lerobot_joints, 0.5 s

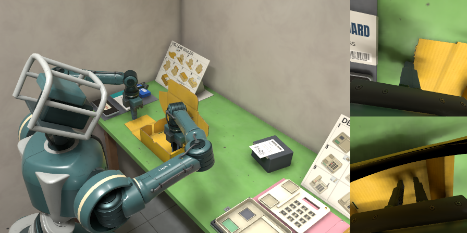R joints 98 10 -99 78 -80 84 -110, 487 7 835, 0 0 -100, -5 -100 0, 23. L joints 104 56 -109 90 97 -82 27, 499 334 832, 2 0 -100, -10 -100 0, 0. Torso joints 256. Base. Camera -251 -874 1816, 52 63 -57, 77 -64 0
{"right_j1.pos": 98.0, "right_j2.pos": 9.7, "right_j3.pos": -99.3, "right_j4.pos": 78.4, "right_j5.pos": -80.4, "right_j6.pos": 84.0, "right_j7.pos": -109.9, "right_grip.pos": 21, "left_j1.pos": 104.5, "left_j2.pos": 56.3, "left_j3.pos": -108.8, "left_j4.pos": 90.5, "left_j5.pos": 97.3, "left_j6.pos": -82.5, "left_j7.pos": 26.9, "left_grip.pos": 0, "t1.pos": 255.7, "forward.pos": 0.0, "left.pos": 0.0, "turn_left.pos": 0.0}

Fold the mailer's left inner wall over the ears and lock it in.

{"right_j1.pos": 97.2, "right_j2.pos": 9.6, "right_j3.pos": -99.8, "right_j4.pos": 78.0, "right_j5.pos": -80.7, "right_j6.pos": 83.4, "right_j7.pos": -110.2, "right_grip.pos": 21, "left_j1.pos": 110.9, "left_j2.pos": 65.5, "left_j3.pos": -106.8, "left_j4.pos": 108.3, "left_j5.pos": 86.2, "left_j6.pos": -73.8, "left_j7.pos": 37.7, "left_grip.pos": 0, "t1.pos": 255.1, "forward.pos": 0.2, "left.pos": 0.0, "turn_left.pos": 0.0}
